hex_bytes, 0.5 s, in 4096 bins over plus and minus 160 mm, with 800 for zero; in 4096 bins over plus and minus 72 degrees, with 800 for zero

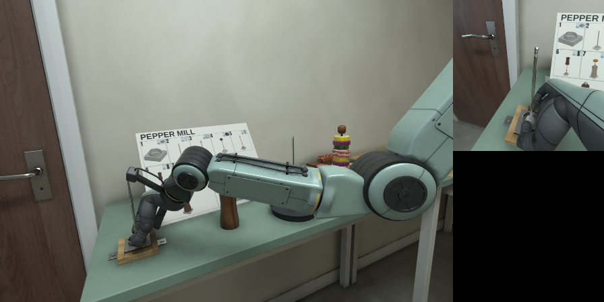R -241 294 484, -50 85 -18, -34 0 94, 13, tips 23 32 129, 23 77 131, 8 53 81, -13 50 72. Base. Camera 325, -1 19 98, 100 6 0

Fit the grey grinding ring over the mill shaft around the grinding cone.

82D7FC725800800800DBC7F380D7FF8008008008007FE8508017F0840800800800
